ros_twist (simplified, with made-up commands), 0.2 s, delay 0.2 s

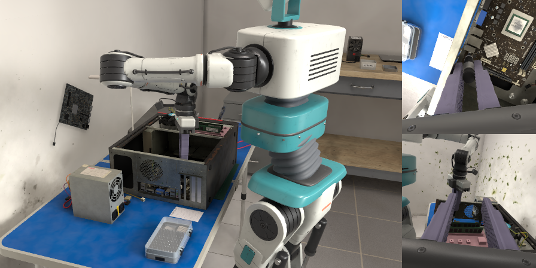R 448 -223 353, -23 97 1, 97 23 0, 42. L 300 192 149, -6 11 -99, 81 -58 -11, 17. Base. Camera -555 1032 739, 63 -68 -38, -73 -68 1

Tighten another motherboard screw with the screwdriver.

right_twist: {linear: {x: 0.000, y: 0.000, z: 0.000}, angular: {x: 0.00, y: 0.00, z: 0.00}}
right_gripper: {position: 0.042}
left_twist: {linear: {x: 0.000, y: 0.000, z: 0.000}, angular: {x: 0.00, y: 0.00, z: 0.00}}
left_gripper: {position: 0.000}
cmd_vel: {linear: {x: 0.000, y: 0.000}, angular: {z: 0.00}}
